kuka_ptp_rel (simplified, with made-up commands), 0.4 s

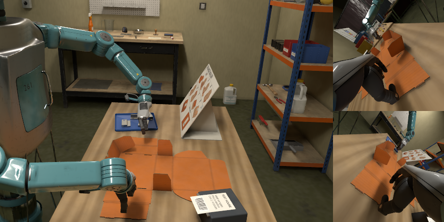R joints 40 44 -43 76 96 -64 -80, 487 -245 48, 12 10 -99, 10 99 12, 26, tips 16 19 106, 16 76 108, 6 44 74. L joints 84 45 -120 74 -24 37 74, 494 228 47, 12 -11 -99, -7 99 -12, 26, tips 17 -18 106, 16 -76 108, 6 -44 74. Torso joints 358. Base. Camera 596 -995 657, 0 93 -38, 100 2 4

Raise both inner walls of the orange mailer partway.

R: PTP_REL {A1 -1.72, A2 -1.49, A3 -0.05, A4 -3.48, A5 -0.45, A6 1.51, A7 -3.77}
R: GRIP(26.3)
L: PTP_REL {A1 -4.96, A2 -1.33, A3 2.27, A4 -4.42, A5 1.26, A6 0.59, A7 -3.99}
L: GRIP(26.2)
